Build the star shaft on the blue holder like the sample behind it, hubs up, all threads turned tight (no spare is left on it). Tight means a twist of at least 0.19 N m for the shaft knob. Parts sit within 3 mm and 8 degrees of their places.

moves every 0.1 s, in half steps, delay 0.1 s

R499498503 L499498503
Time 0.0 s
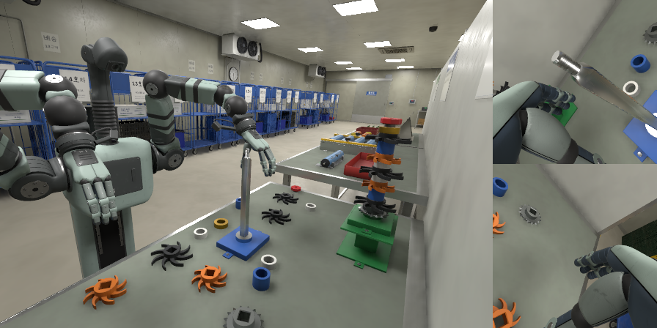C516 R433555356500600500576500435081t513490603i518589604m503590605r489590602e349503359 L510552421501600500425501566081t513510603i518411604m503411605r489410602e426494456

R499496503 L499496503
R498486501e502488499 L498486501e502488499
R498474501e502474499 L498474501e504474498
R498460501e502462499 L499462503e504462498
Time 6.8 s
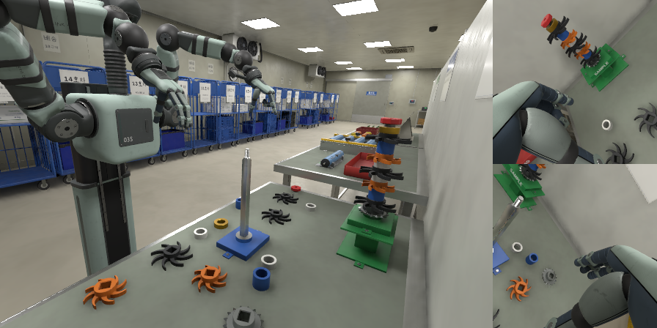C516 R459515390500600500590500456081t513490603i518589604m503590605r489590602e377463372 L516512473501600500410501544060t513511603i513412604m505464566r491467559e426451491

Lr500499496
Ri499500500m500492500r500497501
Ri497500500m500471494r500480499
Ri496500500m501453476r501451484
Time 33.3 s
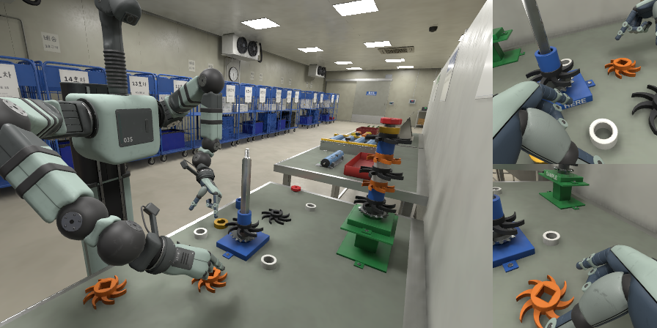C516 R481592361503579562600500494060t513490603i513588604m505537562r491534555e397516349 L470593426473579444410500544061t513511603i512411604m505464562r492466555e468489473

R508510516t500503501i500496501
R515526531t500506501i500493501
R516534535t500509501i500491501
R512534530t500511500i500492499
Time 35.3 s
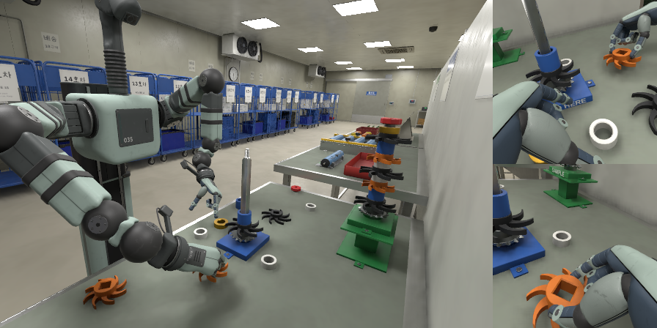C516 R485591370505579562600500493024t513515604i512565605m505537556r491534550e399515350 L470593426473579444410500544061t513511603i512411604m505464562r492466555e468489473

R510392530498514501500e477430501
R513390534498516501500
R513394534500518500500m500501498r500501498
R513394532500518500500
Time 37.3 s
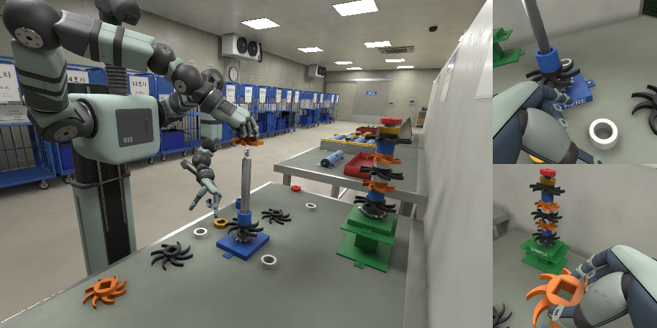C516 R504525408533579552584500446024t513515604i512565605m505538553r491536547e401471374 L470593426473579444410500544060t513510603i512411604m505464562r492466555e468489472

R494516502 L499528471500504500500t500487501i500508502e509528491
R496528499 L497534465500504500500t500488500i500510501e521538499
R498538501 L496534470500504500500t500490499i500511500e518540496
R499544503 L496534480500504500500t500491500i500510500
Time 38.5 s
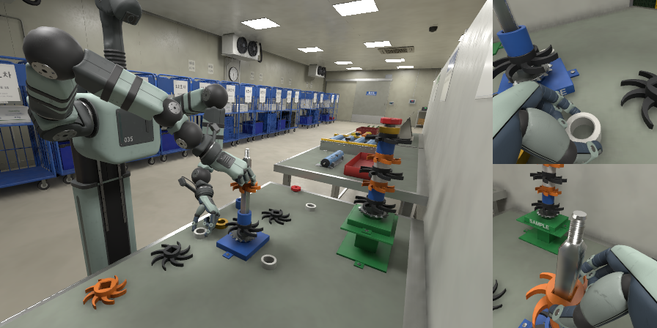C516 R503562409533579552584500447024t513515604i512566605m505538553r491536547e413487369 L469605418470579446412500548022t513485604i513436605m505464560r492466554e472502469

R496586499 Lt500483497i501515497m500500497
R496564499 Lr500500498
R496538501 Li502515497m500500497r500500498
R496516501 Lr500500498
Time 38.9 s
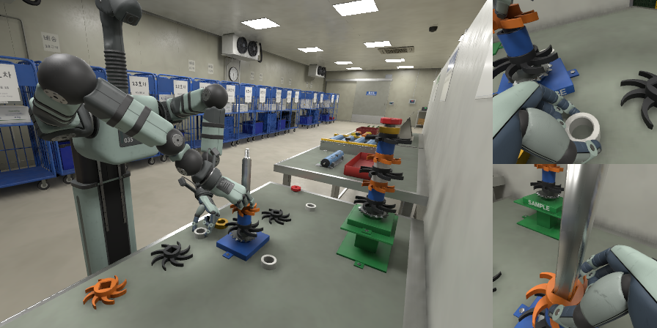C516 R504576409533579552584500446024t513515604i512566605m505538553r491536547e417497368 L469605417470579446412500548021t513484604i512436605m505464557r492466551e471502469

hold
R496502499 Lm500500498r500499498
hold
Rt500511498i502487498
Rt500504500i501496500 Lm500499499r500499498
R495500497t499500500i499500500
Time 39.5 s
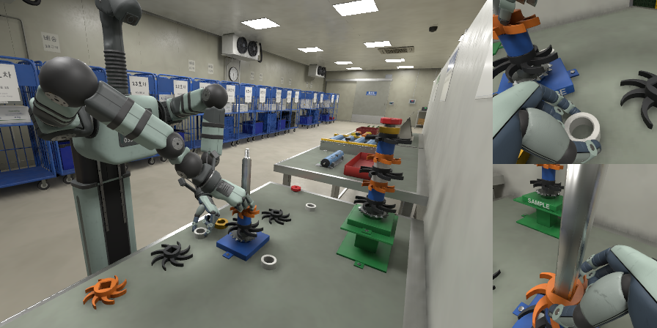C516 R503577408533579552584500446024t514515604i513567605m505538553r491536547e418497368 L469605417470579446412500548021t513484604i513436605m505463554r492465548e471502469

R494500496t499499500i499501500
R494500494 L498494501
R485496482t499499500i499501500 L500468500
R477490468t499497500i500502500 L502438499
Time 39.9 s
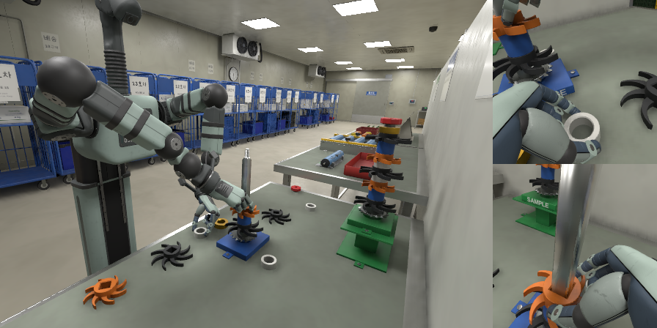C516 R502577406533579552585500447026t514514605i513568605m505538553r491536547e416497366 L469603417470579446412500548022t512484604i513436605m505463553r491465547e471499470

R467488456t499491500i500506500m500499503r500499502 L508414499
R456488451t499489500i500509500m500500505r500499504 L515402499
R447496454502498499500t500488500i500511500m500500505r500499504 L522398497
R441506463502494499500t500488500i500511500m500500505r500499505 L526400496500502500500
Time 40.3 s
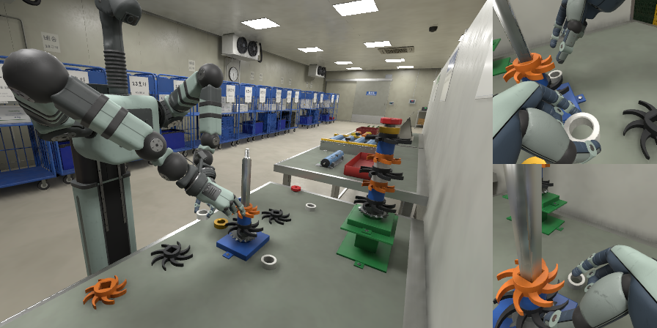C516 R493575396533579552585500447041t512504605i512577606m505537557r491535550e405495359 L473583417471579446412500548022t512484604i513436605m505463553r491465547e464480476

R438514472500492500500t500489500i500510499m500499504r500499504 L528400497e454424539
R437520481500490500500t500490498i500508498m500499504r500499504 L528400497
R436522485500490500500 L527402497t502484496r500499500
R434524486500490500500 L528400497
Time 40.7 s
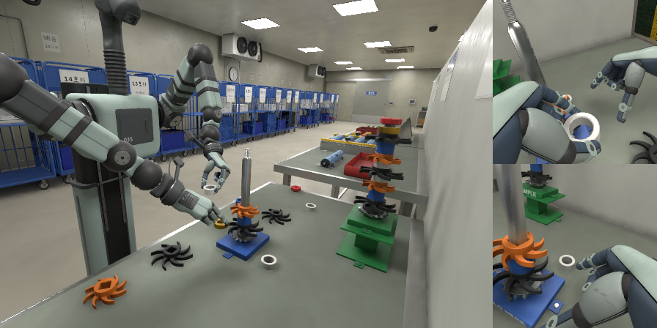C516 R479580390529579554588500453058t513492604i512588604m505536562r491534555e394498351 L479561416470579446412500548022t512484604i513436605m505463553r491464547e454465486

R434522486500490500500 L528400497
R434522484500488500500t500499500 L528400495
R434522486500488500500 L530402494
R436524485500490500500 L538406494
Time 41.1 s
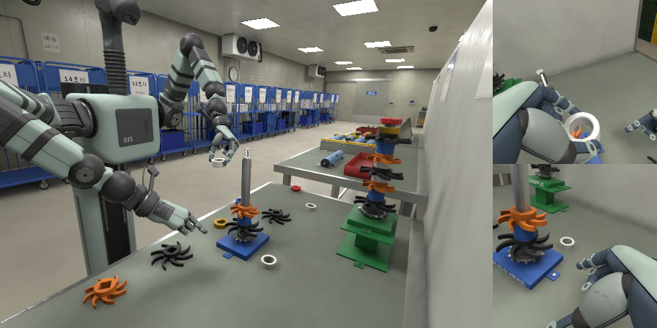C516 R465585387524579556592500460060t513489603i512588604m505536562r491534556e380503346 L485539414470579446412500548022t513484604i513436605m505463553r491464547e445456495

R436522485500490500500e439530487 L556420492
R441522486500490500500e437528489 L573440491
R450520489500492500500 L577468489
R461514492500494500500 L564492489
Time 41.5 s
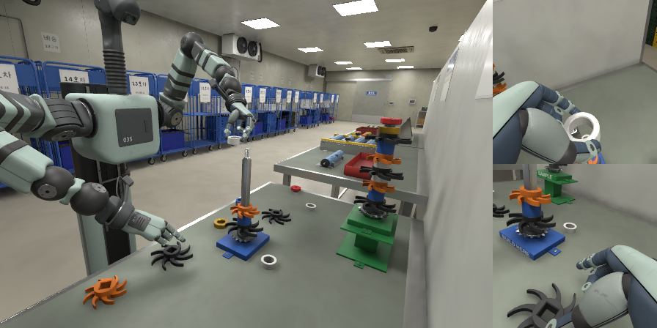C516 R452590383521579558594500467060t513490603i512588604m505536562r491534556e367509344 L499526412470579446413500548022t513484604i513436605m505463553r491464547e449458497

R478506497500496500500 L539500496
L513500502
hold
hold
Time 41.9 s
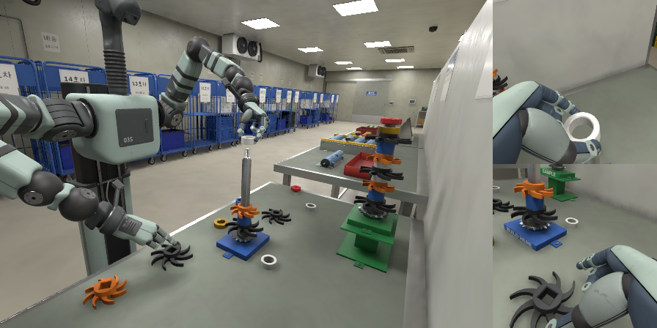C516 R449591383520579558595500468060t513490603i512588604m505536562r491534556e364510344 L505526411470579446413500548022t513484604i513436605m505463553r491464547e452460496

R498498501
hold
hold
hold
hold
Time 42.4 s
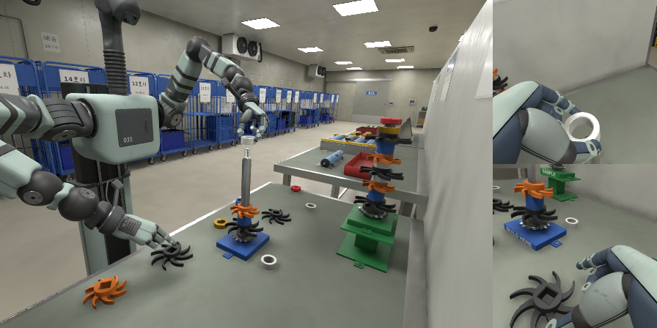C516 R449591382520579558595500468060t513490603i512588604m505536562r491534556e364510344 L504526411470579446412500548022t513484604i513436605m505463553r491464547e452460496

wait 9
R510514511t500508501i500496501 L496506501
R521528520t500511501i500493501 L493516498
R525536525t500513501i500491501 L497530499
R521536525t500512500i500492499 L501538502
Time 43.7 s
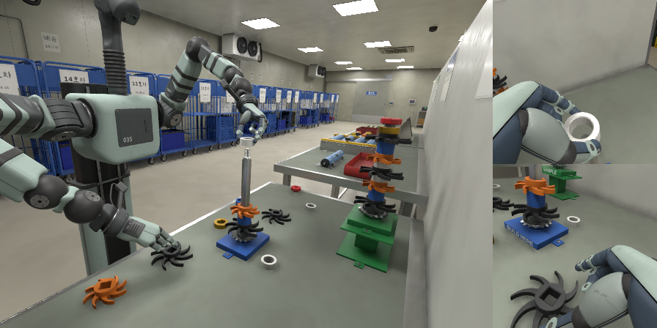C516 R452596385519579558595500469048t513498604i512580606m505536562r491534556e373511344 L504529410470579446412500548022t513484604i513436605m505463553r491464547e453461495

R511534520t500511500i500495499 L499542503
R504528513t500512500 L495546504
R500522506t500512500i500497499 L495554504t502484497
R499514504t500509500i500493499 L499566503
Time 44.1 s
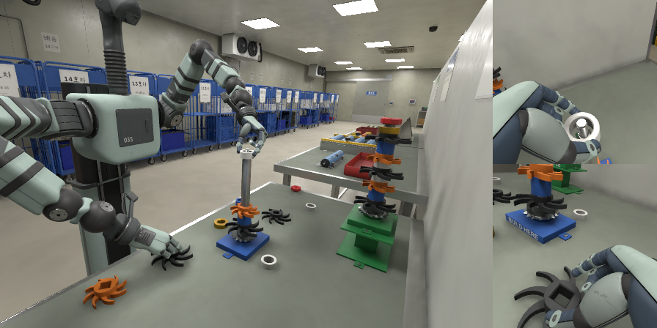C516 R455603388519579558595500469030t513512604i513573606m505536562r491534556e380515344 L504539410470579446412500548022t513484604i513436605m505463553r491464547e457464492

R501506502t500496500i500490500 L499586504
R501502502t500497500i500496500 L499600504
Rt500505499i501496500m500500499r500500499 L499608504
Rt501516497i501494499m500500497r500500497 L499602504
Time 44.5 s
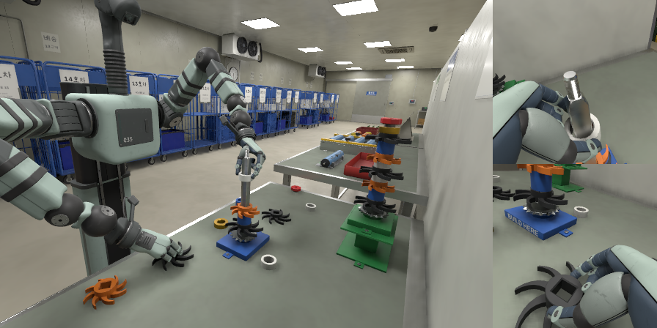C516 R455604388520579558595500469027t513512605i513567606m505536562r491534556e381516344 L504559410470579446413500549022t514484604i513436605m505463553r491464547e466475487

R497498503t501517497i501487498 L497574503
Rt501514498i501485498m500500497 L497542503
Rt501514497i501482497m500500497r500500498 L497514503
Rr500500498 L499502504
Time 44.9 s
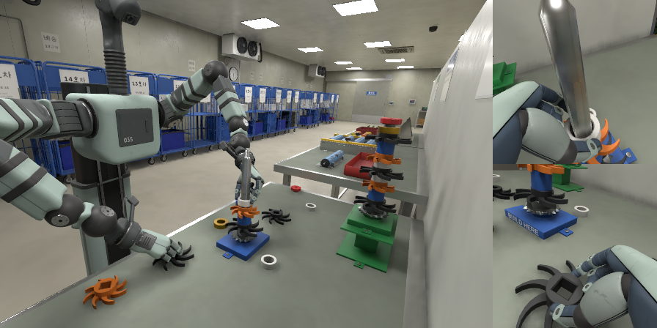C516 R455605388520579558595500469023t513516604i513567605m505536559r492534553e380516344 L504573410470579446412500548022t514484604i513436605m505463553r491464547e470482484

Rt501515497m500500497r500500498
Rr500500498
R501494502 Lt500488498i501512498
R501470504m500500498r500501498 Lt500496500i500504500
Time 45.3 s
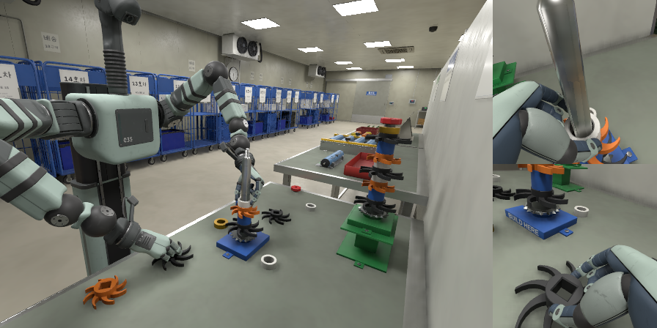C516 R455604388520579558595500469023t513516604i512566605m505536556r492534550e380516344 L504573410470579446413500548022t515484604i513436605m505463553r491464547e470482484

R504444505 L500498506t500501500i500499500
R511422507 L501498508
R516412509m500501498r500501498 L504498513
R523408513500502500500 L518492534t500501500i499500500
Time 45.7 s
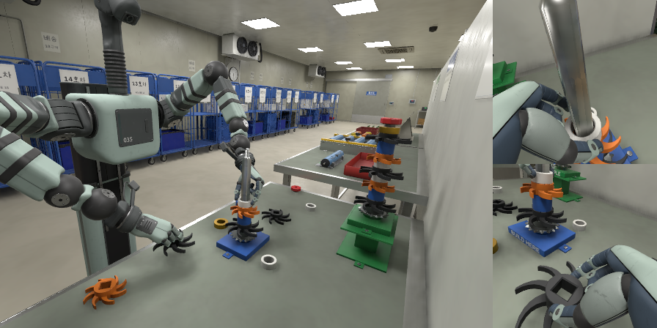C516 R457589389520579558595500468023t513516604i512566605m505537554r491535548e375506345 L504573411470579446413500548025t515485604i513433605m505463553r491464547e471482485

R530410515e498450513 L532486559t500503500i500498500
R533412516498504501500e503450516 L547490577500498500500t499508500i500494500m500501503r500501502
R533410516e506446519 L558498586500496500500t498511500i500491500m500500505r500501504
R530412515500504500500e508444523 L563510582500490500500t499512500i500489500m500500505r500501504
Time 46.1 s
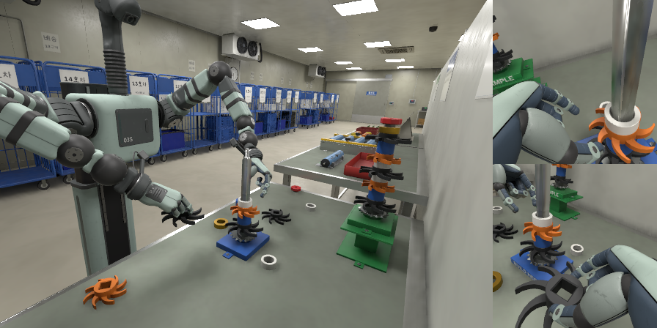C516 R464570392521579558594500466023t513516604i512566605m505537553r491536547e375495348 L514571426471579446412500547033t514492605i513428605m505463556r492465549e474481495

R532410513 L567522581500482500500t499512500i500488500m500500505r500501505
R532412513500502500500 L566528579500478500500t499512500i500489499m500500504r500501504
R532412513500504500500 L566528577500476500500t499511499i500490499m500500503r500501504
R532410515 L568528578500476500500m500500502
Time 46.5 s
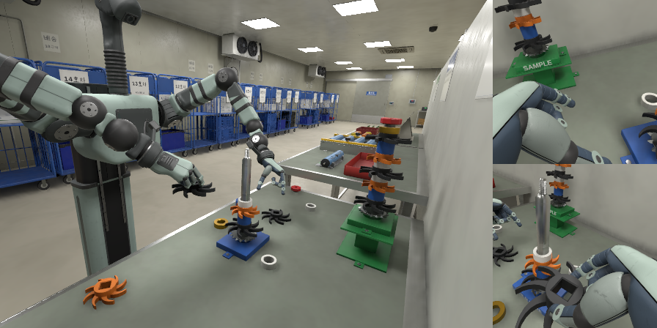C516 R471550395523579557593500463023t513516604i512566605m505537553r491536547e376483354 L529577443479579442406499533056t513507604i513414605m505463561r492466554e479486504

R532412515498504501500 L568528577499478498500t500504499
R535412516 L568530578499478498500
R540420518500504500500 L568528577500478500500
R554434522 L568528577500476500500
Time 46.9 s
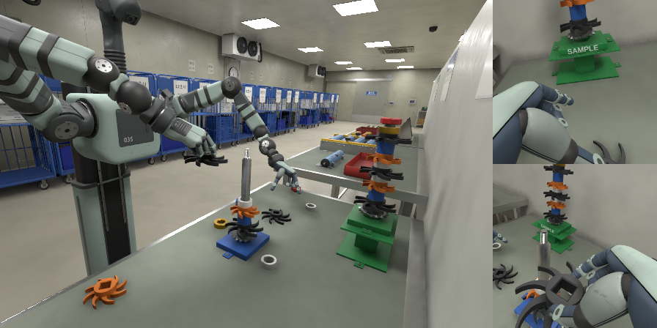C516 R479532399524579556592500460023t513516604i512566605m505537553r491536547e379473362 L545583460489579439402500517060t513511603i513412604m505463562r492466555e484494512

R568446528499504498500 L568530577500476500500
R578470531499504498500 L567530575499478498500
R583490534500504500500 L567528575499478498500
R573502530500504500500 L558524565500480500500
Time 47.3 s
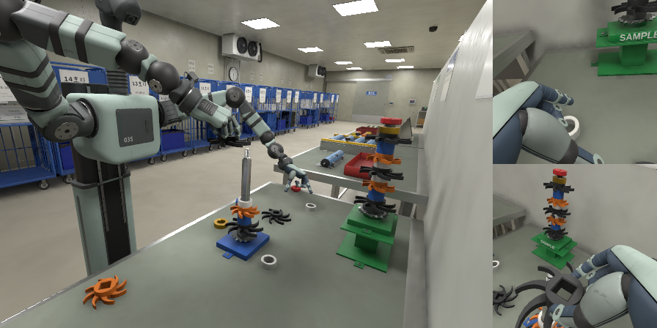C516 R496524405526579556591500458023t513516604i512566605m505537553r491536547e393469371 L560590476500579438400500500060t512511603i513412604m505463562r492466556e487505518

R554502522 L545518553500484500500
R527500512 L523508530
L505498509501496497500
hold
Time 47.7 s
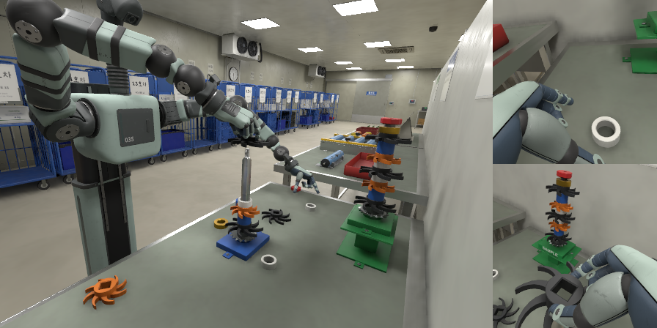C516 R504525409526579555590500457023t513516604i512566605m505537553r491536547e401469375 L567593484504579438400500493060t512511603i513412604m505463562r492466556e487510520

hold
hold
hold
R497500499 L497498497
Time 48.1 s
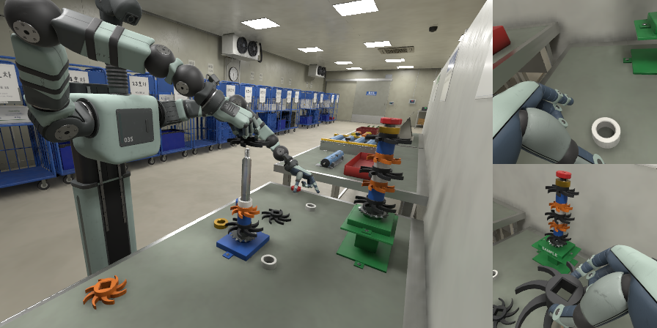C516 R504525409526579555590500457023t513516604i512566605m505537553r491536547e400469375 L567593484505579439400500492060t512511603i513412604m505463562r492466556e487510520

R497500497 L496498495
hold
hold
hold
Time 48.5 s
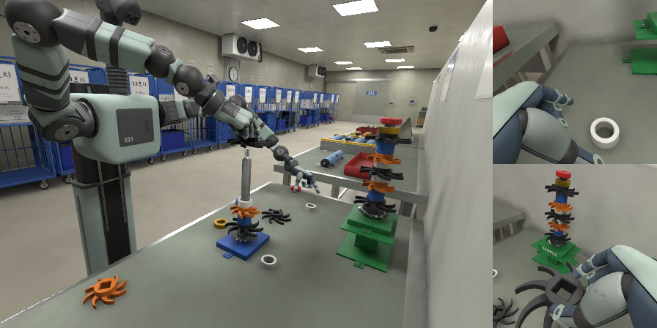C516 R504525408526579555590500457023t513516604i512566605m505537553r491536547e401469375 L567593483505579439400500492060t512511603i513412604m505463562r492466556e487510520

R493506498 L506512485t500498501i500502501
R491516497500498500500 L514526472t500495501i500505501
R492528496500496500500 L514534466t500492501i500509501
R497538497 L511532469500500500500t500490501i500510500
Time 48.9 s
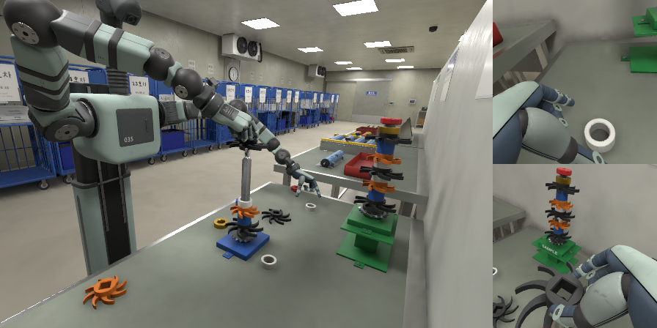C516 R503529408526579555591500458023t513516604i512566605m505537553r491536547e401471374 L570598479505579439400500493054t513507604i513418605m505463562r492466556e488517516

R496544499 L505530477t500490501i500510500
R496546501 L499526485i500510500
R496554501e523530486 L497520492t500496499i500511500
R496564499 L497512499t500497498i500511500
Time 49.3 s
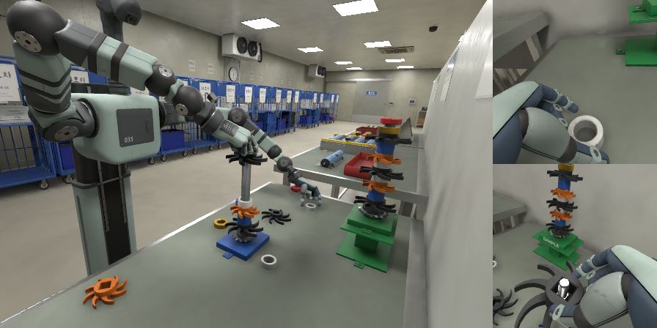C516 R503540408525579556591500459023t513516604i512566605m505537553r491536547e404475372 L571604475505579439400500492037t513496605i513431605m505463562r492466556e489524513

R495576497 L496506499t500494499i500511500
R496586499 Lt500491500i500505500
R496590499 Lt500489500i500504500
R496586499 Lt500497500i500501500
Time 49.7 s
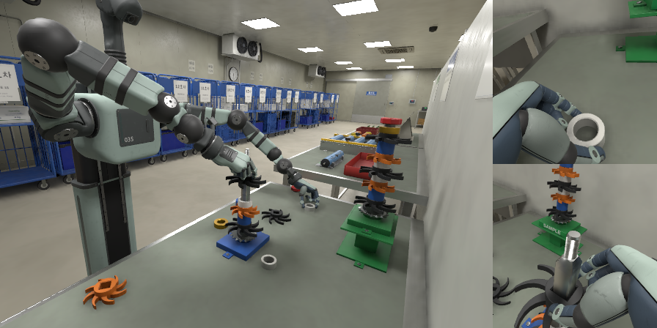C516 R503558408525579556591500459023t513516604i512566605m505537553r491536547e411484369 L571605475505579439400500492026t513489605i513439606m505463562r492466556e489525513

R496562499t499515497i502485498 Lt500497500i500508499r500500499
R496536499 Lt500492499i501515497m500500497r500500497
R496516499i502484497 Lt501486498i502518495
Li502515496
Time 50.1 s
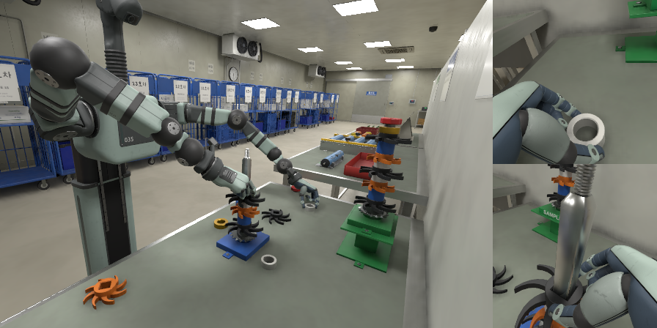C516 R503567408526579556591499459023t513516604i513567605m505537553r491536547e414489368 L570605475505579439400500492025t512490605i513442605m505463560r492466553e489525513

R496506499 Lt501482497i502517495m500500497r500500498
Lr500500498
Lm500500497r500500498
Lm500500497r500500498
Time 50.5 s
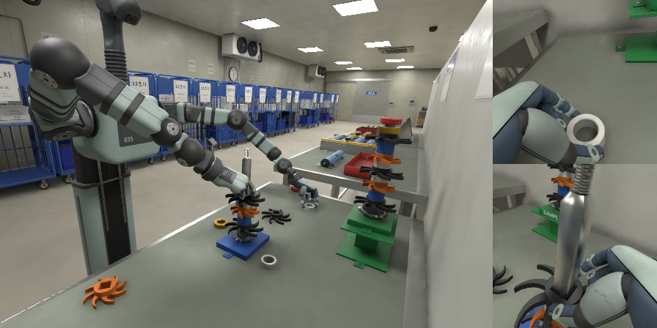C516 R503567408526579556591499459023t513516604i513566605m505537553r491536547e414489368 L571605475505579439400500492024t513490604i512442605m505463556r492466551e489525513

L497496499
Lm500500498r500499498
L497496499
hold
Lm500499499r500499498
hold
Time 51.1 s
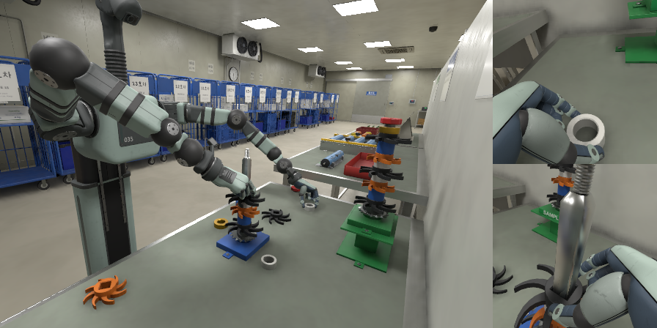C516 R503567408526579556591499459023t513516604i513566605m505537553r491536547e414489368 L571605475505579439400500492025t513490604i512442605m505463554r492465548e489525513

Rt499508499i500492499 L495480497
R495504497t500501500i500499500 L492452496
R494504496t500499500i500501500 L483430487500502500500
R494504494 L467420471500504500500
